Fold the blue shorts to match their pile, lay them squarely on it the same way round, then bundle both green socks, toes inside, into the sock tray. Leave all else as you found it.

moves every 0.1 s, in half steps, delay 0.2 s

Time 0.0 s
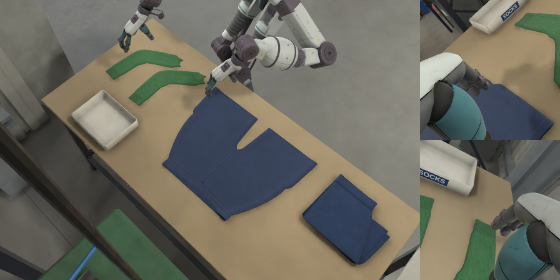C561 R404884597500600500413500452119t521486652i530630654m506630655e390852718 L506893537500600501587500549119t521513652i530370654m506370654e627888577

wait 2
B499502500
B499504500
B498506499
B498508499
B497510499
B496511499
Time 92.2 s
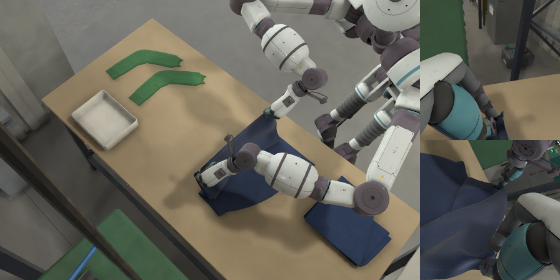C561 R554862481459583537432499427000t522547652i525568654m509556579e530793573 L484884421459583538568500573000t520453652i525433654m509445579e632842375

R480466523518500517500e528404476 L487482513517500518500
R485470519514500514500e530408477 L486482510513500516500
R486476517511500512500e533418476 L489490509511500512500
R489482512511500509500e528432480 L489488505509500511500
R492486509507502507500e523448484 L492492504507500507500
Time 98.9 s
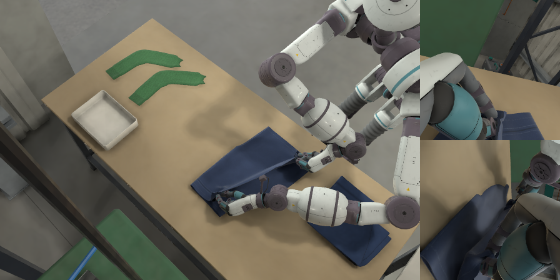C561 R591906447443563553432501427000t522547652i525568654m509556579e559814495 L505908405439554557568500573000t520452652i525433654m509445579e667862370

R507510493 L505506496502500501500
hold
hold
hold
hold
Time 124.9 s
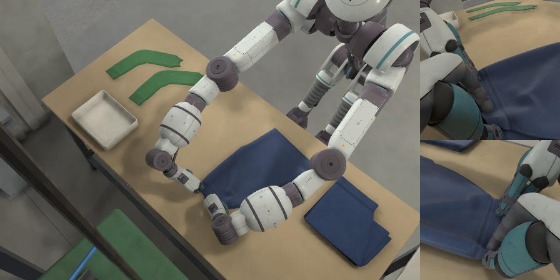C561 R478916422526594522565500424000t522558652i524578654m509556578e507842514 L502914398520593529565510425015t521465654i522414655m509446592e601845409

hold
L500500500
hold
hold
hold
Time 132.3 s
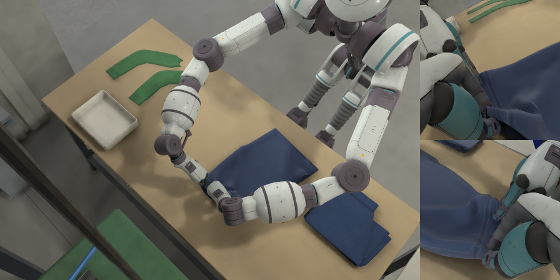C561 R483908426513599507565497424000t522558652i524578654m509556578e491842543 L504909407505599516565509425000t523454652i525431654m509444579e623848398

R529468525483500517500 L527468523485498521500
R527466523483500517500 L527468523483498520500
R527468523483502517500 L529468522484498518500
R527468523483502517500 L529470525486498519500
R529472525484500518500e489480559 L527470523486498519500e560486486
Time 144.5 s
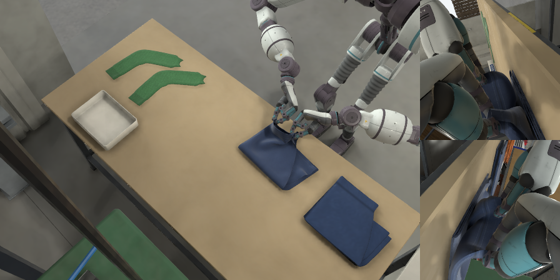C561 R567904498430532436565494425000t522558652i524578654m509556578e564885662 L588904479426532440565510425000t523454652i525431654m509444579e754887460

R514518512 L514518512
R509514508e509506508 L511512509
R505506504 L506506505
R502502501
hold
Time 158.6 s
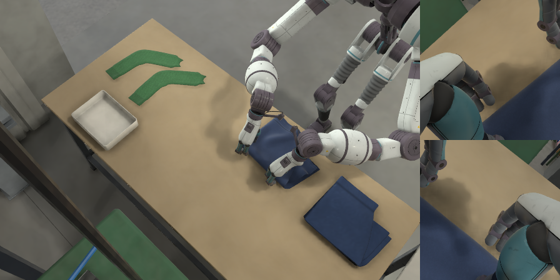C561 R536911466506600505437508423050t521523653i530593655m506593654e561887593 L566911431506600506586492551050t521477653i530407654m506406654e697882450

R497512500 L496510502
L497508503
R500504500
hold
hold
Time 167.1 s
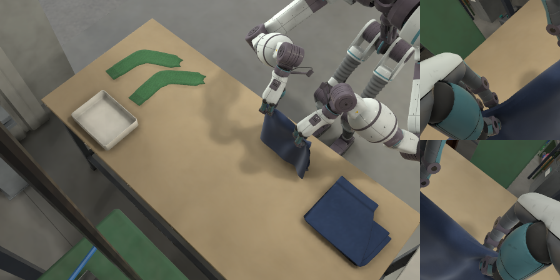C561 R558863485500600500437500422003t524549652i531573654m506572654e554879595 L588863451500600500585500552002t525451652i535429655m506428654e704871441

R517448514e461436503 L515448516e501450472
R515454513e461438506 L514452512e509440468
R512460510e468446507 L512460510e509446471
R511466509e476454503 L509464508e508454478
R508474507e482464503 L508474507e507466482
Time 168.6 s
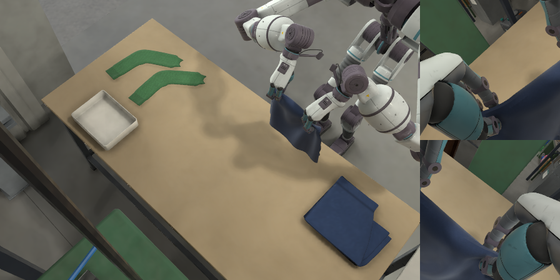C561 R564845490500600500437500422003t524549652i531573654m506572654e540856596 L593845456501600500586499552002t525451652i535429655m506429654e705852431

hold
hold
hold
hold
hold
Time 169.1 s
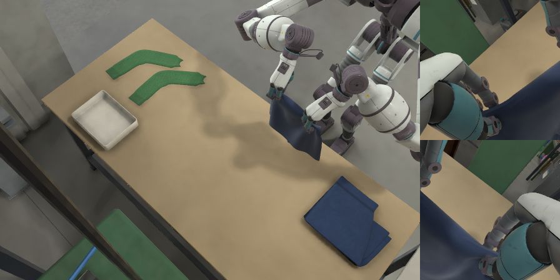C561 R563845490500600500437500422003t524549652i531573654m506572654e540856596 L593845456501600500586499552002t525451652i535429655m506429654e705852431

B500501500
B500504501
B499508501
B499513502
B498517503
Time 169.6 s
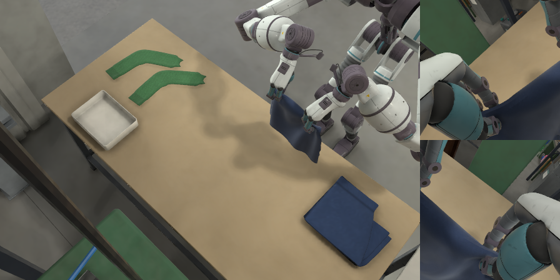C561 R564845490500600500437500422003t524549652i531573654m506572654e540856596 L594845455501600500585499552002t525451652i535429655m506429654e705852431

B498520504
B497523504
B497526504
B497530504
B497533505
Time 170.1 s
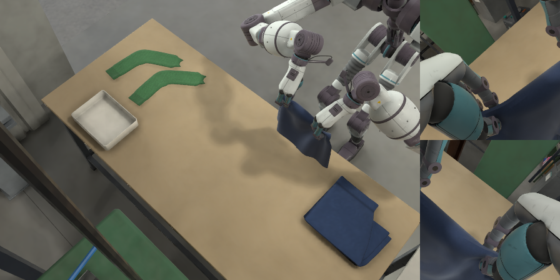C561 R573845481500600500438500422003t524549652i531573654m506572654e547856588 L603845447501600500585499553002t525451652i535429655m506429654e714852425

B497535506
B496536506
B496538506
B496540506
B496541507
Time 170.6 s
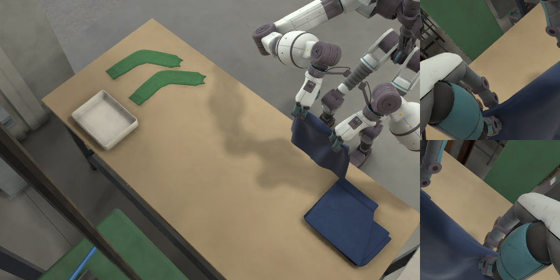C561 R587845467500600500439500420003t524549652i531573654m506572654e559856574 L618845433501600500584499555002t525451652i535429655m506429654e729852414

B496541507
B496541507
B496541506
B495540506
B495539506
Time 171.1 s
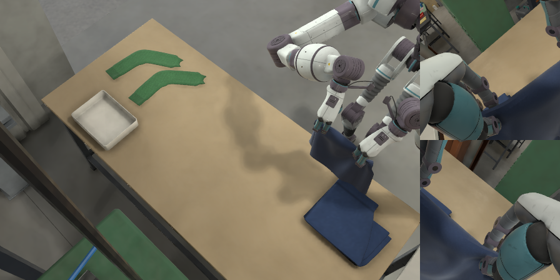C561 R606845450500600500441500419003t524549652i531573654m506572654e575856556 L638845417501600500583499557002t524451652i535429655m506429654e748852400

B496537506
B497535506
B497533506
B497531505
B497528504
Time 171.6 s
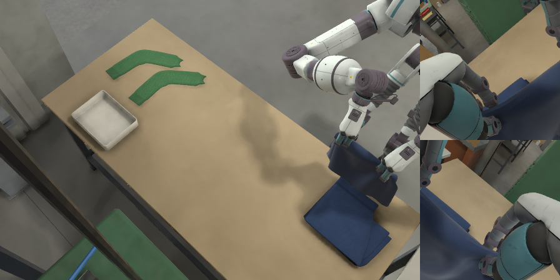C561 R623845435500600500443500418003t524549652i531573654m506572654e590856541 L656845403501600500581499558002t524451652i535429655m506429654e767852388

B497524504
B498521504
B498517503
B499514502
B499510501
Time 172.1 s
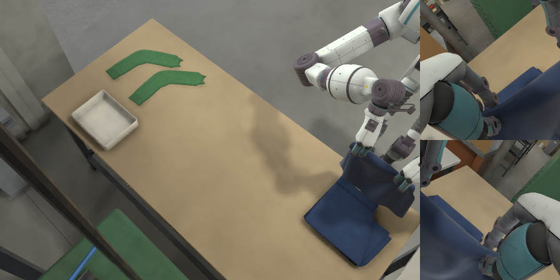C561 R635845425500600500444500417003t524549652i531573654m506572654e601856529 L668845393501600500580499559002t524451652i535429655m506429654e780852380

B500506501
hold
hold
hold
hold
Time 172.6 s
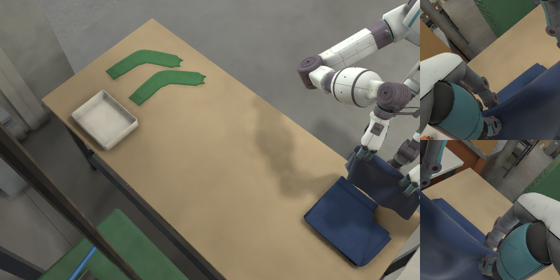C561 R638845422500600500445500417003t524549652i531573654m506572654e605856526 L671845391501600500580499560002t524451652i535429655m506429654e785852377

hold
hold
hold
hold
hold
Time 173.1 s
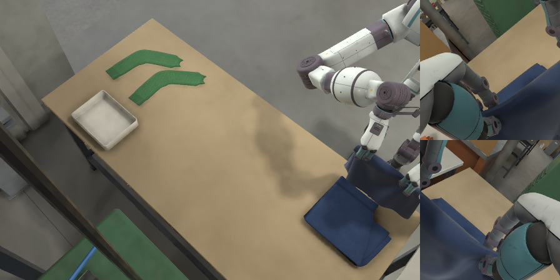C561 R638845422500600500445500417003t524549652i531573654m506572654e605856526 L671845391501600500580499560002t524451652i535429655m506429654e785852377

hold
hold
hold
hold
hold
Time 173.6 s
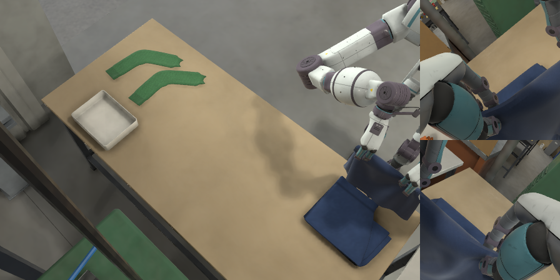C561 R638845422500600500445500417003t524549652i531573654m506572654e605856526 L671845391501600500580499560002t524451652i535429655m506429654e785852377

hold
hold
hold
hold
hold
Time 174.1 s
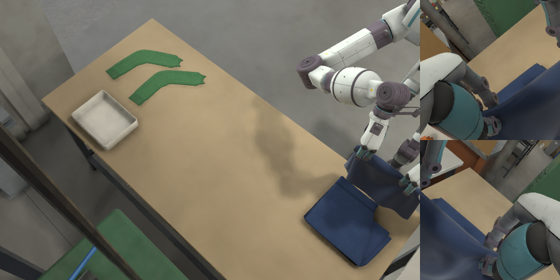C561 R638845422500600500445500417003t524549652i531573654m506572654e605856526 L671845391501600500580499560002t524451652i535429655m506429654e785852377

hold
R500500500 L500500500
R500504500e496494504 L500504500
R500508500e491488511 L500508500
R499514499501500499500e488484514 L500514497501502499500
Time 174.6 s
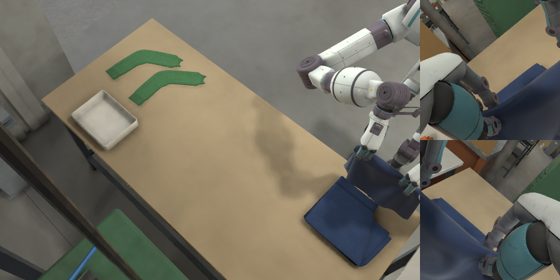C561 R638845422500600500445500417003t524549652i531573654m506572654e605856526 L671845391501600500580499560002t524451652i535429655m506429654e785852377

R500516497e488484514 L499518496
R499524496501502499500e486480517 L497526494
R499528496501502499500e485478520 L496528493503500500500
R497534494503502497500e491490517 L496534493504502499500
R497536491501502496500e501506510 L495538491
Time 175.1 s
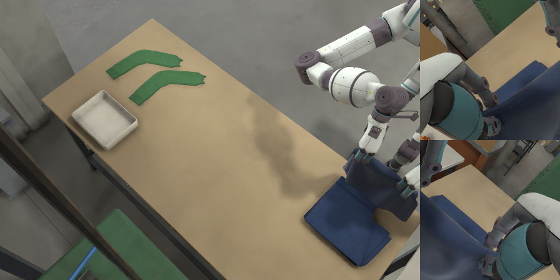C561 R638850422501600502444502417003t524549652i531573654m506572654e602852529 L671850390502600501581498559002t524451652i535429655m506429654e786854378

R493540490503502494500 L493542490503502497500
R490540490 L492540489503502497500
R490540490504500496500 L489540488504502496500
R490540490504500496500 L489538488504500496500
R488538487506500494500 L488538487506500494500
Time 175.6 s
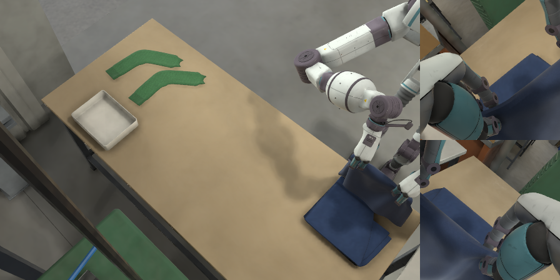C561 R637860420504600504443506418003t524549652i531573654m506572654e602853532 L669860387504600504581494558002t524452652i535429655m506429654e788858380

R486540486506500494500 L486540486506500494500
R485538484504500496500 L483538483504500496500
R483538483503500494500 L483538483504500496500
R482534481503500494500 L483536483504500496500
R482534481506500494500 L483534483506500494500
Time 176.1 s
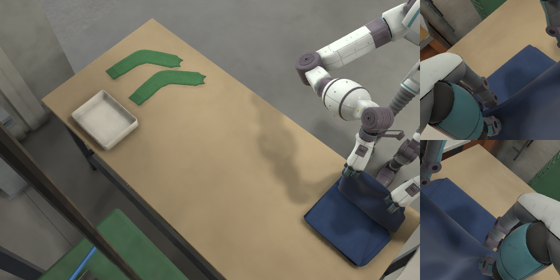C561 R633870416508599509443512418003t524549652i531573654m506572654e603857532 L666870384509599509581488557002t524452652i535429655m506429654e786861381

R483534480506500494500 L483532480506500494500
R481532480504500496500e503502492 L482532478504500496500
R479530478504500496500e502500490 L479532478504500496500
R478530480504500496500 L479530478506500494500
R479530478504500493500 L478528477506500494500
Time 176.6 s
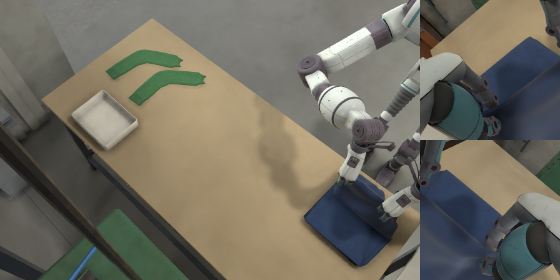C561 R629879411513598514444519419003t524549652i531573654m506572654e605859530 L661879379514598513580481557002t524452652i535429655m506429654e782863382

R478530477504500493500 L478528477504500496500
R478528474504500496500 L476530475506500497500
R475528474504500496500 L476528475506500494500
R475526474504500496500 L477526473506500494500
R475526474506500494500 L475526474504502496500
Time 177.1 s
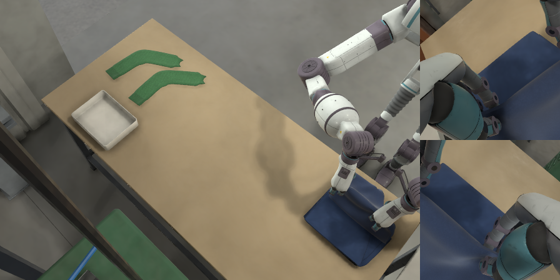C561 R623886406518597519445526420003t524549652i531573654m506572654e607860526 L656887373518597519579474556002t524452652i535430655m506429654e776865383

R475526474506500494500 L475526474504500496500
R474524473504500496500 L475526474504500496500
R475524474504500496500t501530486 L475524474504500496500
R475524474504500496500 L477526473504500496500e467490501
R475524474504500496500 L475524474504500496500
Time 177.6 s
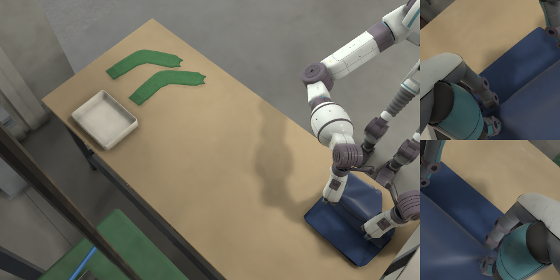C561 R618893400523595523447532422003t525549652i531573654m506571654e609860519 L650892367522595523578469554002t524452652i535430655m506429654e768864384

R474524473504500496500 L475522474504500496500
R474524473504500496500 L475524474504500496500
R475522471503500494500e518502466 L474524473504500496500
R474520473503500497500 L475522471504500496500
R474522473503500497500 L474522473504500496500
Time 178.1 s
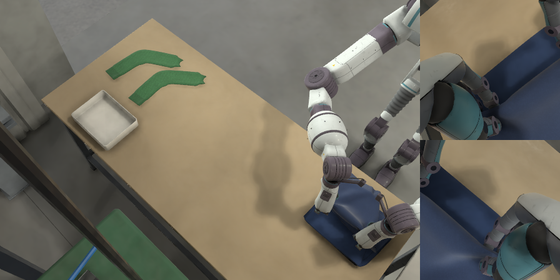C561 R611899392527592528449539423003t524549652i531573654m506571654e612859511 L643899360527592528576462552002t524452652i535430655m506429654e759862385

R475518474503502497500 L475518474504500496500
R479516478503502497500 L478516477503500497500
R482514481503500497500 L483514483501500496500
R485510484 L486510486
R489506488501500499500 L489506488
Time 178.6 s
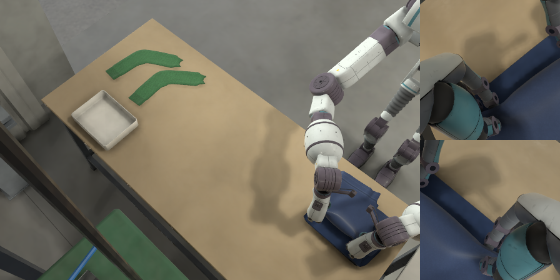C561 R605904386531590531450543425003t524549652i531572654m506571654e617857503 L637904354530590532575457550002t524452652i535430655m506429654e748859387

R493504493 L493506493500500500500
R497502494 L497504494
hold
hold
hold
